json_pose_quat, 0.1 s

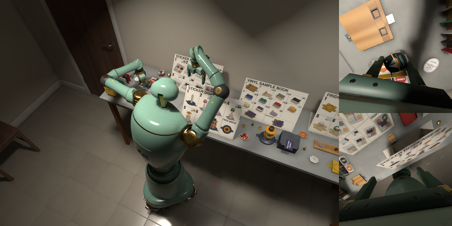R 411 10 386, 0 0 -100, 0 -100 0, 110. L 324 532 87, -1 1 -100, 28 96 0, 62. Base. Camera -478 -701 1455, 41 47 -78, 69 -72 -7
{"right": {"position": [0.411, 0.010, 0.386], "rotation": [0.000, 1.000, 0.000, -0.001], "gripper": 0.110}, "left": {"position": [0.324, 0.532, 0.087], "rotation": [0.004, -0.140, -0.990, -0.003], "gripper": 0.062}, "base": [0.000, 0.000, 0.000]}

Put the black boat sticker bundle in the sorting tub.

{"left": {"position": [0.358, 0.520, 0.084], "rotation": [-0.002, 0.018, -1.000, -0.004], "gripper": 0.052}}
